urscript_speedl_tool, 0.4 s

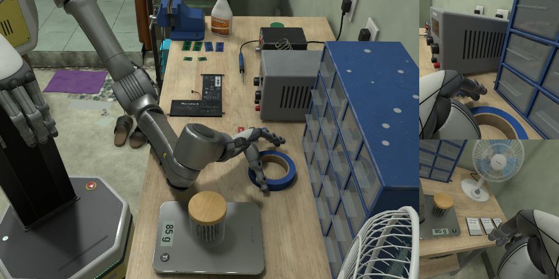R -303 404 488, 0 100 0, 69 0 -72, 104, tips 9 -10 133, 25 112 135, 7 113 135, -11 113 131. L 155 668 619, 69 71 -17, -29 6 -95, 104, tips 7 23 128, 26 -125 130, 6 -128 133, -19 -157 105. Camera 697, 0 69 73, 100 0 0

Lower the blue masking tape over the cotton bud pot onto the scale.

speedl(in_tool([0.000, -0.001, 0.000, 0.00, 0.00, 0.00]), a=5) # right
rq_move(0) # right
set_thumb([0.000, 0.000, 0.000]) # right
set_index([0.000, 0.000, 0.000]) # right
set_middle([0.000, 0.000, 0.000]) # right
set_ring([0.000, 0.000, 0.000]) # right
speedl(in_tool([-0.001, 0.000, 0.002, -0.01, 0.00, 0.02]), a=5) # left
rq_move(0) # left
set_thumb([0.000, -0.006, 0.002]) # left
set_index([0.000, 0.000, 0.000]) # left
set_middle([0.000, 0.010, 0.003]) # left
set_ring([0.000, 0.000, 0.000]) # left
